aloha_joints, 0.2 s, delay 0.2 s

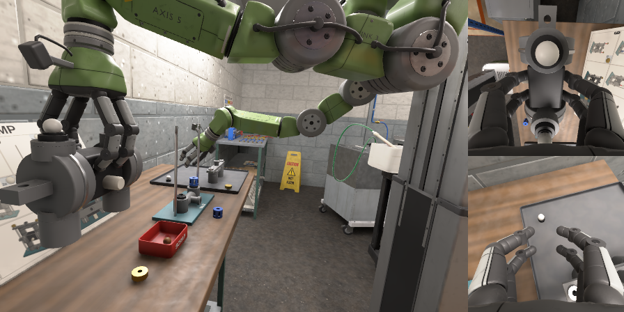R joints 7 -7 45 59 156 65 -96, 657 -287 107, 64 -17 -75, -28 -96 -2, 34, tips 19 -25 146, 18 25 146, -18 26 147, -18 -25 147. L joints 14 17 69 21 127 133 -66, 591 343 240, 0 7 -100, 100 -3 0, 47, tips 19 31 146, 18 -32 146, -18 -32 146, -18 31 146. Torso joints 842. Base. Camera 334 649 318, 14 -97 -18, -99 -15 6
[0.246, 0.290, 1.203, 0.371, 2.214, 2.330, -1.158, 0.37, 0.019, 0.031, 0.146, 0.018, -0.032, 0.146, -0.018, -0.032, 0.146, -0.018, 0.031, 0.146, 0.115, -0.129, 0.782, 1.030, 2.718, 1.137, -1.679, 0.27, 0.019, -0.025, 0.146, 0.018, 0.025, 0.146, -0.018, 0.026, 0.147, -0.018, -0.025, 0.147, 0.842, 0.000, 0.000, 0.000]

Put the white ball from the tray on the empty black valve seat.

[0.246, 0.284, 1.209, 0.382, 2.201, 2.348, -1.172, 0.25, 0.019, -0.004, 0.132, 0.017, 0.018, 0.119, -0.019, 0.018, 0.121, -0.019, -0.019, 0.119, 0.076, 0.228, 0.496, 0.703, 2.613, 0.694, -1.295, 0.27, 0.019, -0.025, 0.146, 0.018, 0.025, 0.146, -0.018, 0.026, 0.147, -0.018, -0.026, 0.147, 0.843, 0.000, 0.000, 0.000]
